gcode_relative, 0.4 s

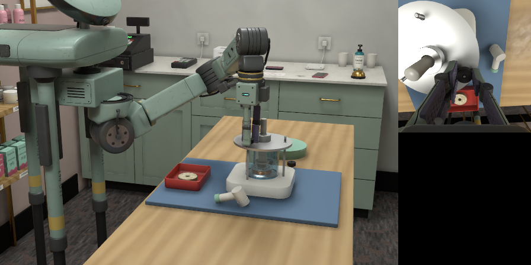R 653 -92 166, 0 0 -100, -9 -100 0, 23. Base. Camera 879 -1408 564, -25 93 -28, 96 26 0

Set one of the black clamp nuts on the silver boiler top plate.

G91 G1 X0.1 Y0.0 Z0.5 A0.2 B-0.1 C-12.8 S38.1
